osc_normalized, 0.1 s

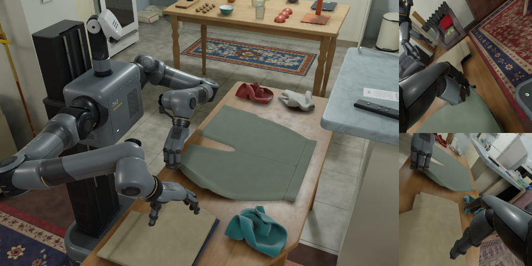R 489 -368 886, -1 1 -100, 58 82 0, 96, tips 17 -13 122, 29 106 123, 6 107 125, -18 107 121. L 354 -73 802, 0 0 -100, -8 100 0, 0, tips 18 -45 120, 25 -59 125, 6 -59 125, -13 -52 121. Base. Camera 836 -1017 1657, -31 76 -57, 93 36 -1

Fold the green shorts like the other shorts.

[0.004, 0.002, -0.001, 0.000, 0.000, 0.000, -1.00, 0.000, 0.000, 0.000, 0.000, 0.000, 0.000, 0.000, 0.000, 0.000, 0.000, 0.000, 0.000, 0.000, 0.000, 0.000, 0.000, 0.000, 0.000, 1.00, 0.000, 0.000, 0.000, 0.000, 0.000, 0.000, 0.000, 0.000, 0.000, 0.000, 0.000, 0.000, 0.059, 0.001, 0.060]
